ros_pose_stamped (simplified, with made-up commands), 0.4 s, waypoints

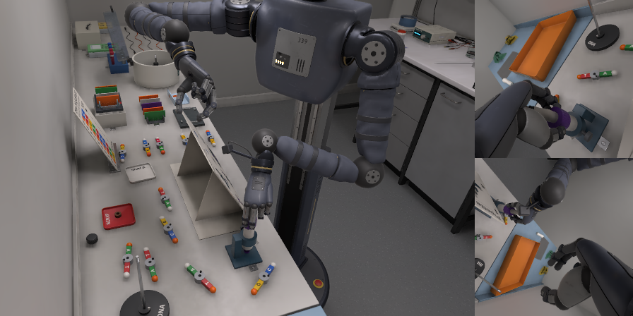R 461 -85 447, 77 28 -58, -46 87 -19, 37, tips 15 20 124, 24 72 126, 6 73 125, -10 40 66, -22 39 60. L 406 87 149, 0 1 -100, -88 -48 0, 27, tips 15 -26 124, 25 -68 126, 5 -68 125, -10 -40 62, -21 -39 56. Base. Camera 1081 496 902, -68 -47 -57, -60 80 6
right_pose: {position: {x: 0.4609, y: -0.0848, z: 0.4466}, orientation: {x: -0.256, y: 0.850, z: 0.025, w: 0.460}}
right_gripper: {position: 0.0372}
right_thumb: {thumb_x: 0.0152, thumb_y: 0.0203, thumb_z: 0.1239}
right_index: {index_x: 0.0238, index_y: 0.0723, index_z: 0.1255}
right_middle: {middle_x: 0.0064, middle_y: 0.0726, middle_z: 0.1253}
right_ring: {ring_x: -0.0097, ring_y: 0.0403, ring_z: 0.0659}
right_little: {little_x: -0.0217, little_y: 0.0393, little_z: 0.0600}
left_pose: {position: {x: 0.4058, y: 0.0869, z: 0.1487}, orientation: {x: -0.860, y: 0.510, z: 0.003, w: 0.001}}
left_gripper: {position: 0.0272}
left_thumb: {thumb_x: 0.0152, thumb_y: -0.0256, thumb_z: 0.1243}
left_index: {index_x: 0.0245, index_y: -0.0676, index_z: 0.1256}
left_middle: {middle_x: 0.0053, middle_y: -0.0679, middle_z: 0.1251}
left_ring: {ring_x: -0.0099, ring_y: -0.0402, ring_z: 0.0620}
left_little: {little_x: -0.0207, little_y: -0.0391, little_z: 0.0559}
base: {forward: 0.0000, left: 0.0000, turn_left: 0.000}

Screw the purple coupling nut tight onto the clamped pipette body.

right_pose: {position: {x: 0.4611, y: -0.0838, z: 0.4465}, orientation: {x: -0.257, y: 0.850, z: 0.024, w: 0.460}}
right_gripper: {position: 0.0370}
right_thumb: {thumb_x: 0.0152, thumb_y: 0.0204, thumb_z: 0.1239}
right_index: {index_x: 0.0238, index_y: 0.0727, index_z: 0.1255}
right_middle: {middle_x: 0.0064, middle_y: 0.0725, middle_z: 0.1253}
right_ring: {ring_x: -0.0100, ring_y: 0.0402, ring_z: 0.0667}
right_little: {little_x: -0.0216, little_y: 0.0393, little_z: 0.0601}
left_pose: {position: {x: 0.4060, y: 0.0873, z: 0.1485}, orientation: {x: -0.562, y: 0.827, z: 0.000, w: -0.001}}
left_gripper: {position: 0.0120}
left_thumb: {thumb_x: 0.0188, thumb_y: -0.0603, thumb_z: 0.1104}
left_index: {index_x: 0.0215, index_y: -0.0489, index_z: 0.1195}
left_middle: {middle_x: 0.0057, middle_y: -0.0508, middle_z: 0.1180}
left_ring: {ring_x: -0.0099, ring_y: -0.0412, ring_z: 0.0579}
left_little: {little_x: -0.0207, little_y: -0.0397, little_z: 0.0528}
base: {forward: -0.0002, left: 0.0000, turn_left: 0.000}
